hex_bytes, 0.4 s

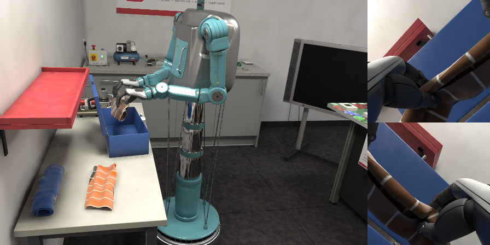R -334 541 1684, -60 76 -24, -71 -65 -28, 1, tips 16 40 123, 21 56 125, 4 57 125. L -283 542 1523, -62 77 -16, 74 64 19, 0, tips 16 -47 125, 21 -62 126, 5 -61 126. Base. Camera 768, 2 37 93, 100 -6 0

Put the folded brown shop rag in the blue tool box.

7EE75A9238717FF800FFF80080080080080080080080080080B8AA91D79A80E7F5FFF8008008008008008008008008007FF7FC800
